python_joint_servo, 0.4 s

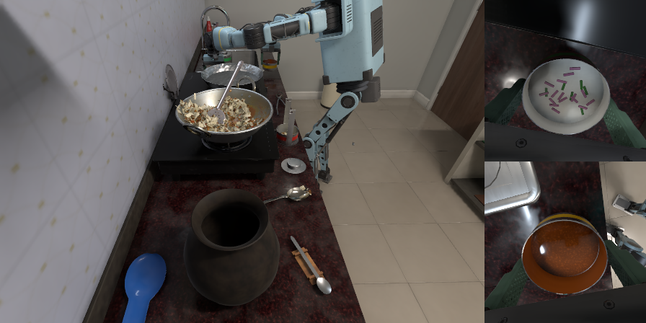R joints 90 8 -88 88 -108 88 -44, 439 29 880, 1 1 -100, -83 -56 -1, 93. L joints 92 42 -83 57 -98 81 -41, 596 404 877, 0 0 -100, 83 56 0, 93. Torso joints 470. Base. Camera -390 1576 1453, 44 -65 -62, -83 -56 -1
right.servo_j([1.565, 0.146, -1.543, 1.544, -1.894, 1.533, -0.772])
right.gripper.move(0.093)
left.servo_j([1.610, 0.734, -1.455, 0.997, -1.707, 1.407, -0.715])
left.gripper.move(0.093)
torso.move(0.470)
base.move(0.000, 0.000, 0.000)

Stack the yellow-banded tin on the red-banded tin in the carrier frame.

right.servo_j([1.609, 0.150, -1.509, 1.575, -1.849, 1.582, -0.757])
right.gripper.move(0.088)
left.servo_j([1.658, 0.756, -1.444, 1.039, -1.699, 1.468, -0.700])
left.gripper.move(0.087)
